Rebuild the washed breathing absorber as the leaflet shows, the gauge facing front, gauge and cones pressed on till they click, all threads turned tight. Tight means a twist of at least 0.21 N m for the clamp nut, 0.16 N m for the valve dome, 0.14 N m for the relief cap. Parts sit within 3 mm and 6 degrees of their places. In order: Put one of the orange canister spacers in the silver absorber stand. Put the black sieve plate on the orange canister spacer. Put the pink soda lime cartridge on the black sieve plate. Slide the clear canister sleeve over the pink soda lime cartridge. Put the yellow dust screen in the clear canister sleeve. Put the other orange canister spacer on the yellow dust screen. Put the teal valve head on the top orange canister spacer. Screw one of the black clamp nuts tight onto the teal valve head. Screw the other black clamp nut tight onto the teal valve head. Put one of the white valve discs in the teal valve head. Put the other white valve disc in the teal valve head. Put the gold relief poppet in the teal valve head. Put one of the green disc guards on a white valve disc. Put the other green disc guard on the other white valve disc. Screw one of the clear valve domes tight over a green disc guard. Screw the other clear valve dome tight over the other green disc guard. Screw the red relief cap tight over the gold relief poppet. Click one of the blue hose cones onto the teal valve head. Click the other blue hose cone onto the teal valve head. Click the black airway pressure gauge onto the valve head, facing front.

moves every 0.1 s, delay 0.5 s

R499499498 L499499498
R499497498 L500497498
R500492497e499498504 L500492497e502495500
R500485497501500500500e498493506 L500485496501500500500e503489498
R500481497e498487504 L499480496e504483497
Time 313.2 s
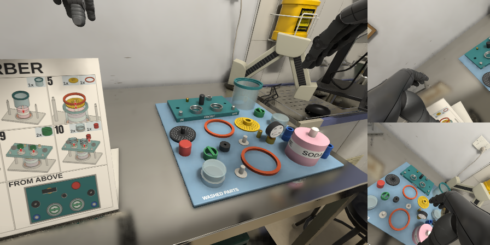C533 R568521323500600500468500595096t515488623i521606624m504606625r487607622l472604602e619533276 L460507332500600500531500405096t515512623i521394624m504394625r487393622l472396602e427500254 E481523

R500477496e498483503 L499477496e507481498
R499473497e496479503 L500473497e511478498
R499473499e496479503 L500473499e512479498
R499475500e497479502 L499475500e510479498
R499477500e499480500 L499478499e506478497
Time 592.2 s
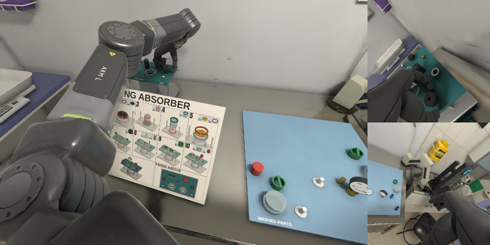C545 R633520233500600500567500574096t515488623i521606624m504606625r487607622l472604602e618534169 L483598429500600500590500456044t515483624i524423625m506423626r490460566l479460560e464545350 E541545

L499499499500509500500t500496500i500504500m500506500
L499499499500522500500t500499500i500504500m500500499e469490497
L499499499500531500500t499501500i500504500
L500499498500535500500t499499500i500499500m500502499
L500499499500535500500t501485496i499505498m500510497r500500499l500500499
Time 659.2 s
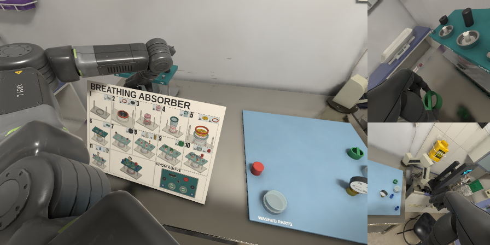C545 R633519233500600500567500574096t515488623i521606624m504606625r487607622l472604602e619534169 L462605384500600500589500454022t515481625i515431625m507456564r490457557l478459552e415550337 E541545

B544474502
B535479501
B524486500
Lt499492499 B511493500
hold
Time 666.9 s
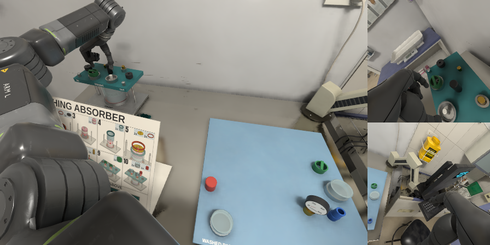C545 R633519233500600500567500574096t515488623i521606624m504606625r487607622l472604602e618534169 L422586411498600502597502475042t515493624i515414625m507457573r490459563l478459556e411548334 E541545

L550507478499518500500r500500501l500501501e507494505
L549508479499518499500e512494508
L549507479499517499500e514492509
L550507479500518499500e517490510
L549507479500518500500
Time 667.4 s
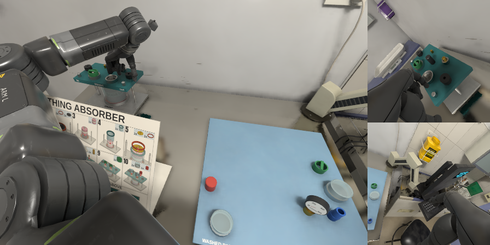C545 R633519233500600500567500574096t515488623i521606624m504606625r487607622l472604602e618534169 L449590399499600502583502444042t515493624i515414625m507457574r490459565l478460558e410549333 E541545

L548507479499518500500
L549508479499518499500
L549507479500518499500e527489511
L548507479500518500500e530488511
L548507479500518500500e533491511
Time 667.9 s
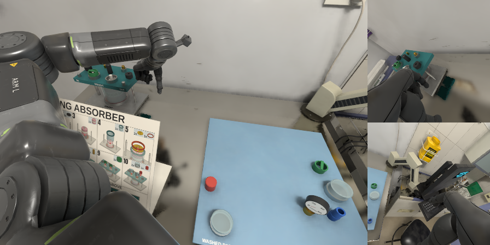C545 R633519233500600500567500574096t515488623i521606624m504606625r487607622l472604602e618534169 L475595387499600502560502420042t515493624i515414625m507457574r490460566l478461559e417545338 E541545

L549507479499518499500e533493510
L549507479499517499500e534492508
L549507479500518499500
L548507479500518500500
L547507479500518500500
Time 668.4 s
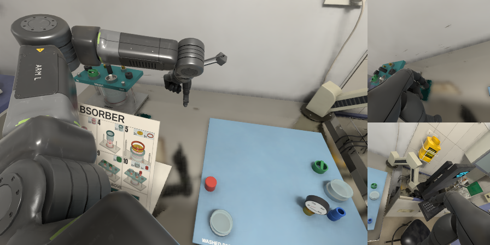C545 R633519233500600500567500574096t515488623i521606624m504606625r487607622l472604602e618534169 L501599376499600502530502405042t515493624i515414625m507457574r490460566l478461559e431539344 E541545

L548507479500518499500e538497502
L548507480500517499500
L548507479499518500500
L548507479499518500500
L547507479500518499500e536503496
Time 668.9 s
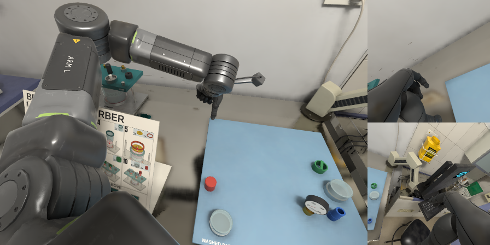C545 R633519233500600500567500574096t515488623i521606624m504606625r487607622l472604602e618534169 L527603364499600501498501400042t515493624i515414625m507457574r490460566l478461559e450536348 E541545

L547507479500518499500e537504494
L547507479500518499500e536507493
L547507479500518499500e536508491
L547506479500518499500e536508489
L547506479500518500500e536509487
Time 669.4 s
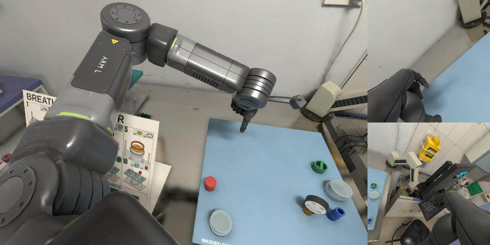C545 R633519233500600500567500574096t515488623i521606624m504606625r487607622l472604602e618534169 L554608352499600500465500406042t515493624i515414625m507457574r490460566l478461559e471537348 E541545

L547507479500518500500e537512485
L548507479500517499500e536514483
L547506480500517499500e533516482
L544507481500517499500e533516480
L538510484500514499500
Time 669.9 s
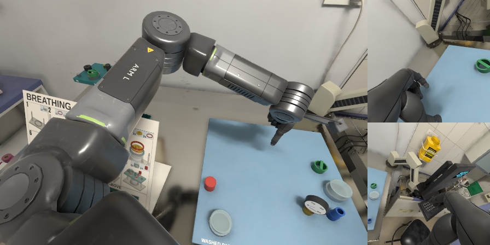C545 R633519233500600500567500574096t515488623i521606624m504606625r487607622l472604602e617534169 L580612340500600500436500423042t515493624i515414625m507457574r490460566l478461559e491540343 E541545

L531516487500510499500
L519521492500506499500
L507520497
L500515500
L498506501
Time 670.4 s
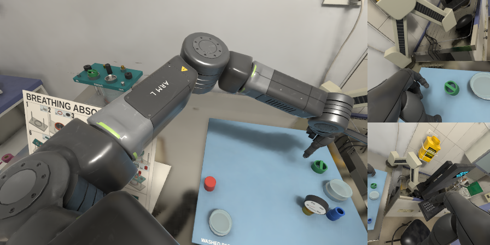C545 R632519233500600500567500574096t515488623i521606624m504606625r487607622l472604602e617534169 L606617329499600500414499448042t515493624i515414625m507457574r490460566l478461559e510547333 E541545

L499500501500500500500
hold
hold
L498499499
hold
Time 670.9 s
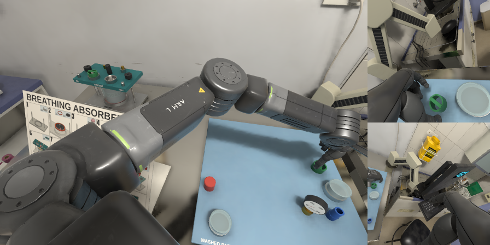C545 R632520233500600500567500574096t515488623i521606624m504606625r487607622l472604602e617534170 L615627324500600500410500457042t515493624i515414625m507457574r490460566l478461559e517557327 E541545

hold
hold
hold
L497499501
L496499501
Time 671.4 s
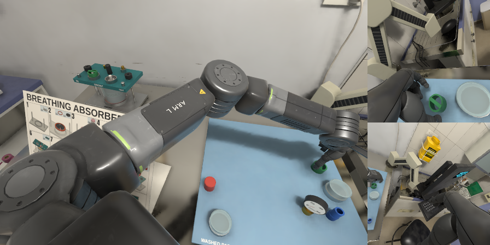C545 R632520233500600500567500574096t515488623i521606624m504606625r487607622l472604602e617534169 L616627324500600500410500457042t515493624i515414625m507457574r490460566l478461559e518557327 E541545

hold
hold
hold
L499504499t500496500i500505500
L498510498500500499500t500495500i500506500
L498512498t500495500i500506500
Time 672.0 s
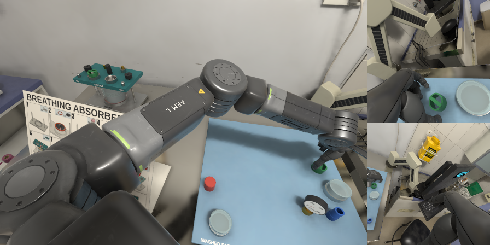C545 R632520233500600500567500574096t515488623i521606624m504606625r487607622l472604602e617534169 L615627325500600500410500457042t515493624i515414625m507457574r490460566l478461559e517557328 E541545

L498510500t500496500i500505500
L499505500t500497500i500505500
Lt500497500i500505500
Lt500496500i500505500
Lt500496500i500505500
Lt500496500i500505500
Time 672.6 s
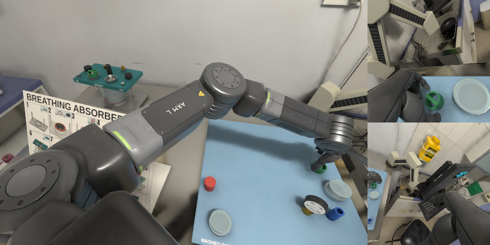C545 R632520233500600500567500574096t515488623i521606624m504606625r487607622l472604602e617534169 L615631324500600500410500457035t515488624i515419625m507457574r490460566l478461559e517559327 E541545

L498499500500501500500t500496500i500505500
Lt500496500i500505500
Lt500501500i500501500
Lt500496499i501504499r500500499l501500500
Lt500493499i501507499m500500497r500500497l501500497
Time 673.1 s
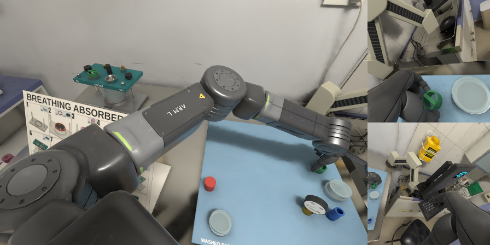C545 R632520233500600500567500574096t515488623i521606624m504606625r487607622l472604602e617534169 L615633324500600500410500457026t515483624i515427625m507457574r490460566l478461559e518560327 E541545

L499499500
Lt501492499i501507499m500500497r500500497
Lm500500497r500500497l500500498
Lm500500497l500500498
Lm500500497r500500497l500499498
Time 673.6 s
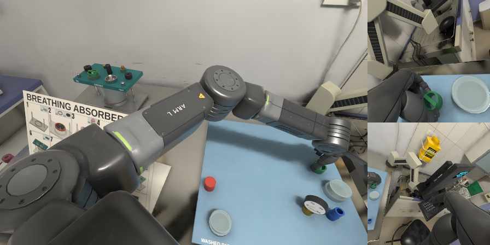C545 R632520233500600500567500574096t515488623i521606624m504606625r487607622l472604602e617534169 L615633324500600500409500458023t515482624i515430625m507457574r490460566l478461559e517560327 E541545

hold
Lm500500497r500499498l500499498
L498497500
L498489500e500490500
L496480501m500499499r500499498
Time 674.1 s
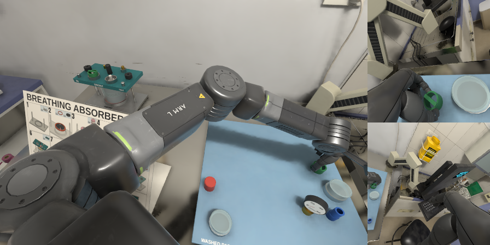C545 R632520233500600500567500574096t515488623i521606624m504606625r487607622l472604602e617534169 L615633324500600500409500458022t515481624i515431626m507457568r490460561l479460555e518560327 E541545

L486473506500496500500
L474472513500491500500
L463476519500487500500
L456484522500485500500e468481521
L453489523500484500500e467482519
L453489524500484500500e467485517
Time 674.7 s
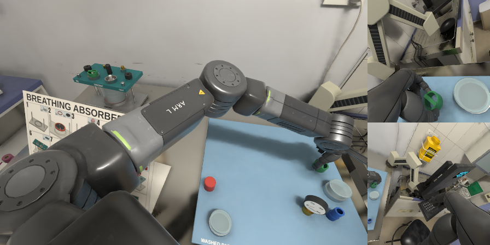C545 R632520233500600500567500574096t515488623i521606624m504606625r487607622l472604602e617534169 L614629324500600500409500458022t515481624i515431626m507456565r490459558l478459553e517557328 E541545

L454489523499485501500e467487515
L454490523499485501500e467489513
L453489524500484501500e467489511
L453490523500484501500e465491510
L453489523500485500500e465492508
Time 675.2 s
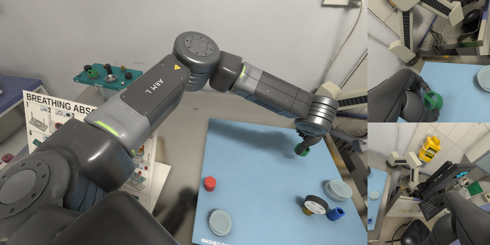C545 R632519233500600500567500574096t515488623i521606624m504606625r487607622l472604602e617534169 L596618334501600501421501438022t515481624i515431626m507456565r490458557l478459553e502546339 E541545

L453489523500485500500e463494507
L454489523500484501500e465494505
L454489524500484501500e465494503
L454490523500485501500e466494501
L454490523500485501500
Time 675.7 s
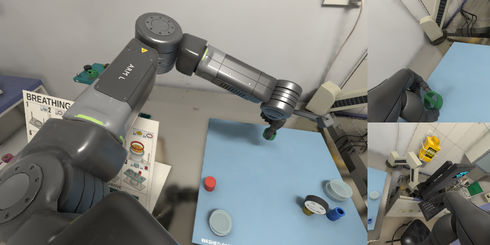C545 R633519233500600500567500574096t515488623i521606624m504606625r487607622l472604602e617534169 L572613347500600500442500418022t515481624i515431626m507456565r490458557l478459553e483540346 E541545

L454488523500484500500
L453489523500484500500
L453489523500485500500e465499495
L454490522500485501500
L458493521500486501500
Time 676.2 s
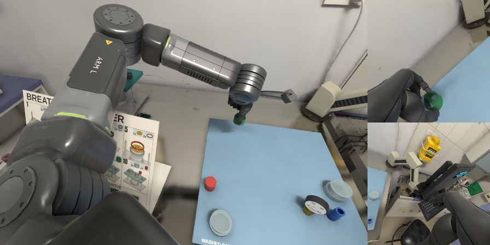C545 R633519233500600500567500574096t515488623i521606624m504606625r487607622l472604602e618534169 L547607360500600500468500405022t515481624i515431626m507456565r490458557l478459553e464537349 E541545

L464498519500488500500
L477506512
L490512505500498501500
L497509501
L500503500
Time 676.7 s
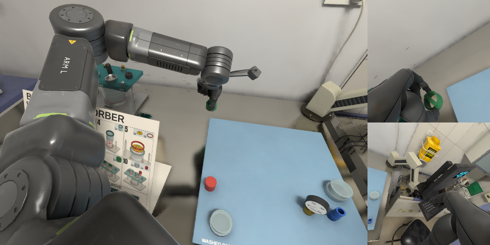C545 R633519233500600500567500574096t515488623i521606624m504606625r487607622l472604602e618534169 L523602373500600500496500400022t515481624i515431626m507456565r490458557l478459553e444537347 E541545

hold
hold
hold
hold
hold
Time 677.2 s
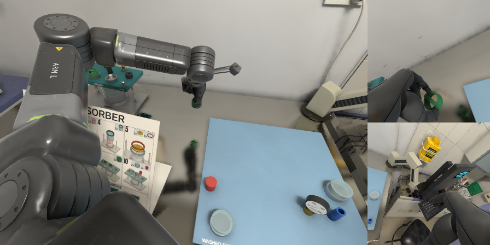C545 R633519233500600500567500574096t515488623i521606624m504606625r487607622l472604602e618534169 L513605379500600500508500400022t515481624i515431626m507456565r490458557l478459553e437540346 E541545

L500499499t502492499
hold
hold
hold
B498503500
B492513500
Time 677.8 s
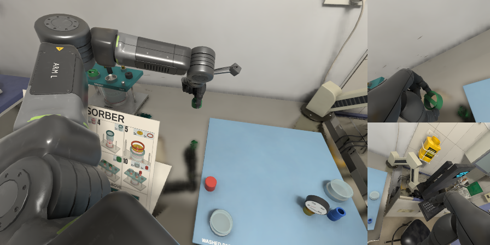C545 R633519233500600500567500574096t515488623i521606624m504606625r487607622l472604602e618534169 L513605379499600500508500400022t515481624i515431626m507456565r490458557l478459553e437540346 E541545

B484526500
B476537500
B472544500
B471547500
L500499500500500499500 B472544500
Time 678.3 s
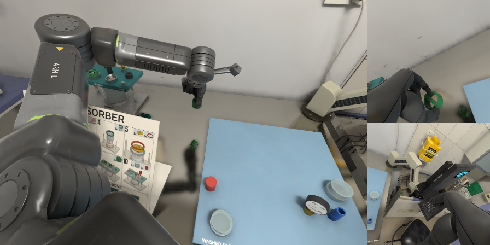C545 R633519233500600500567500574096t515488623i521606624m504606625r487607622l472604602e617534169 L513605379499600500507500400022t517480624i515431626m507456565r490458557l478459553e437540346 E541545

Lt499493499 B477536499
B484525499
B492512500
hold
hold
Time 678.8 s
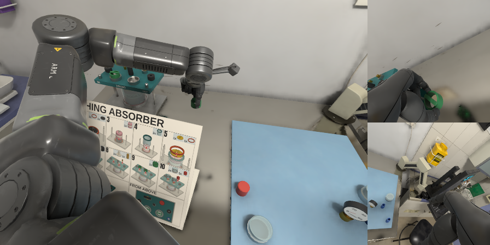C545 R632518233501600500567499574096t515488623i521606624m504606625r487607622l472604602e622533169 L513605379500600500508500400022t517480624i515431626m507456565r490458557l478459553e441540345 E541545

hold
hold
L495500501500500500500
hold
hold
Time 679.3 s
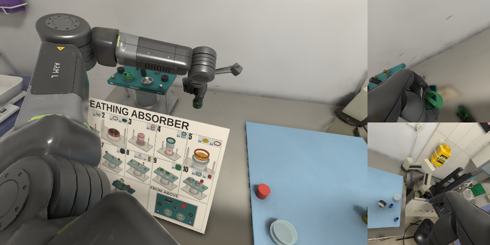C545 R634519232500600500567500574096t515488623i521606624m504606625r487607622l472604602e619534169 L514605378500600500507500400022t516480624i515431626m507456565r490458557l478459553e439540346 E541545

hold
hold
L499490500
L494481503500499500500
L481478509500494500500
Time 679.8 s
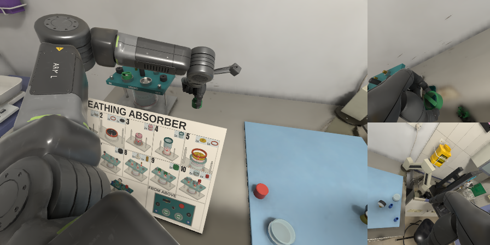C545 R633519233500600500567500574096t515488623i521606624m504606625r487607622l472604602e618534169 L513605379500600500507500400022t516480624i515431626m507456565r490458557l478459553e438540346 E541545

L468479515500489500500
L460481519500486500500
L458483521500485500500e479501491
L457483522500484500500
L457483521500485500500
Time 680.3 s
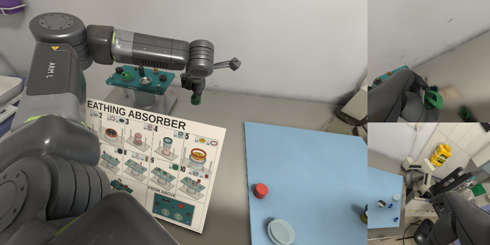C545 R633519233500600500567500574096t515488623i521606624m504606625r487607622l472604602e618534169 L511600380500600500509500400022t516480624i515431626m507456565r490458557l478459553e436539346 E541545

L456483522500485501500
L457484522500485501500
L457483522501485500500
L460485520501485500500e492500495
L465496517500488501500e494500496
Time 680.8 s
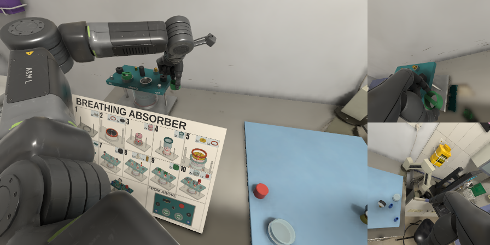C545 R633519233500600500567500574096t515488623i521606624m504606625r487607622l472604602e618534169 L490590391500600500535500406022t516480624i515431626m507456565r490458557l478459553e425540341 E541545

L473507513500492501500
L485514507
L495515503
L500509500
L501503499501499500500
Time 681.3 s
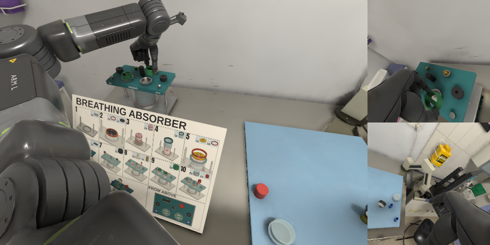C545 R633519233500600500567500574096t515488623i521606624m504606625r487607622l472604602e618534169 L468583403500600500559500419022t516480624i515431626m507456565r490458557l478459553e418543338 E541545

L501499499
L500499499500500500500
hold
hold
L500501500500500501500
